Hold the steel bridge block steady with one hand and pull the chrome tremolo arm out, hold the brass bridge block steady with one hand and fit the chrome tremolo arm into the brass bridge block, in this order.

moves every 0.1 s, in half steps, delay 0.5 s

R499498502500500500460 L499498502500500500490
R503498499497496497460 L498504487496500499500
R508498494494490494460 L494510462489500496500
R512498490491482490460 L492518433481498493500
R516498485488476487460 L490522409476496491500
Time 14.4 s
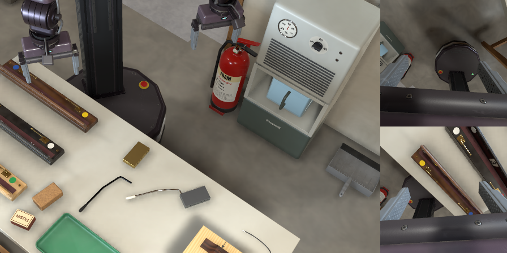C555 R435749456500600500405500468110e374663498 L540740488500600500405500468110e564658559

R519498481485474484460 L486526395474498491500
R522496480485472482460 L486526391472498490500e478536437
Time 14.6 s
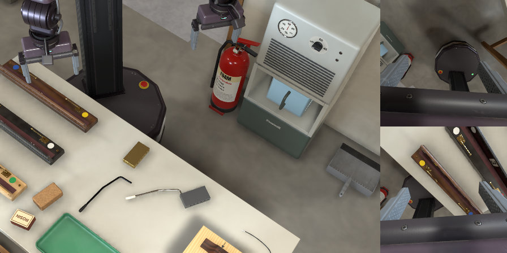C555 R435749456500600500405500467110e374663498 L540740487500600500405500468110e564658558

R521494482485472482467 L488526392470496489500e482550436
R521494482483472483500 L490526392470496489500
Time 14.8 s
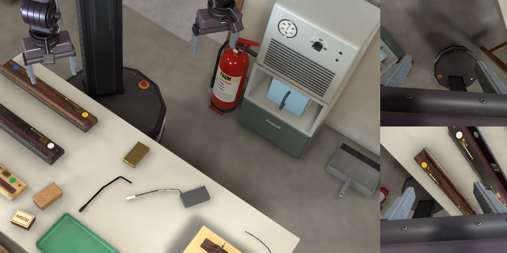C555 R436748455503600497407502463086e373663498 L539742482502600495405500467100e563659556

R523496483483472483500 L490526392471498487500
R523496483485472482500 L488522392468498489500e463548442
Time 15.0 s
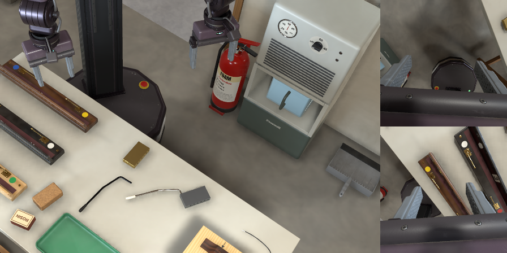C555 R438748453509599493412505453062e371664499 L538744470506599485406500466100e561661551

R521496484485472482500 L488522392468498489500e463558442
R522494485485472484500 L490524390470498489500e461570443
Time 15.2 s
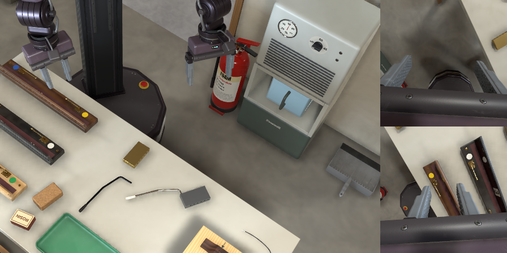C555 R440748451517598489418508444033e368665500 L537748458510597476406501465100e559664545

R524494485485472484500 L489522394470496489500e457574448
R525494483483472483500 L491522401472496490500
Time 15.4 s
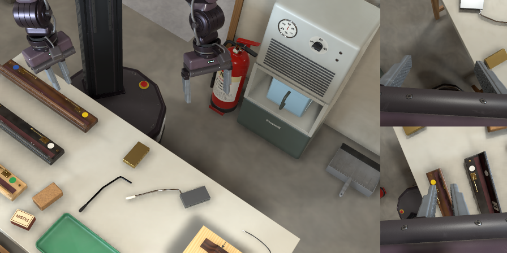C555 R443748448525596485425509435022e365667501 L536751446514593466407501464100e556669538

R522492485483472481500 L493516419476498491500
R522492487485470482500 L495510443481500493500
